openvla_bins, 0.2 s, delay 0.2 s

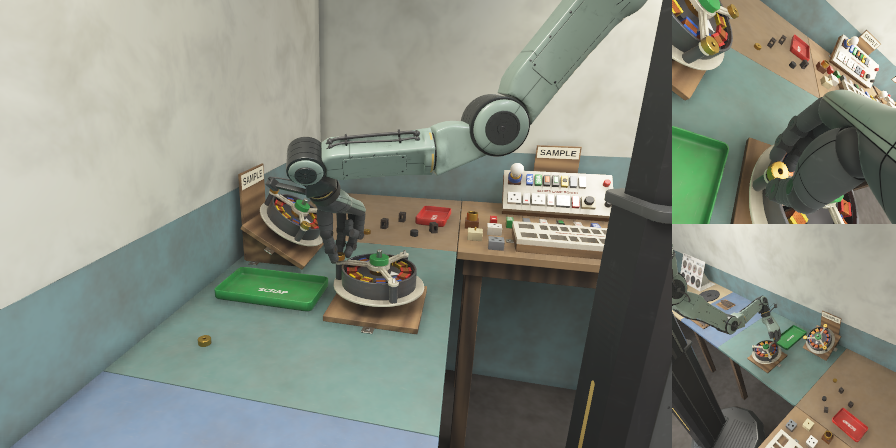R 7 61 1040, 4 94 34, 56 -30 77, 19, tips 18 35 149, 31 73 150, 8 73 151, -14 52 68. Base. Camera 512, 0 -95 -32

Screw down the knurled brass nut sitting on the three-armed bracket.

128 128 128 128 128 128 68 128 129 128 128 128 128 128 127 128 128 127 131 128 128 128
